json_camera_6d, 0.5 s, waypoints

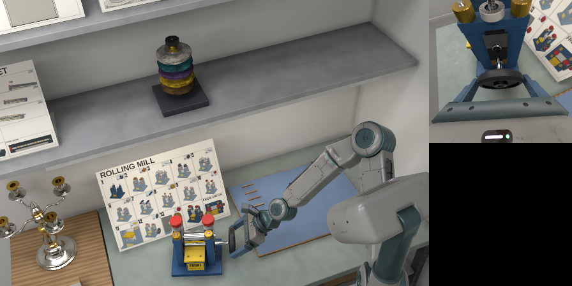R 64 328 1612, -66 55 51, 0 -68 73, 99. Base. Camera 1417, -6 -73 -68
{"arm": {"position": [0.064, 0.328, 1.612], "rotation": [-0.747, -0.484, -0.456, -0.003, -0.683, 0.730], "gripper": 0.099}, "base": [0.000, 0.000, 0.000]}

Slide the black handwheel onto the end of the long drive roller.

{"arm": {"position": [0.052, 0.328, 1.612], "rotation": [-0.746, -0.485, -0.456, -0.002, -0.683, 0.730], "gripper": 0.089}, "base": [0.000, 0.000, 0.000]}
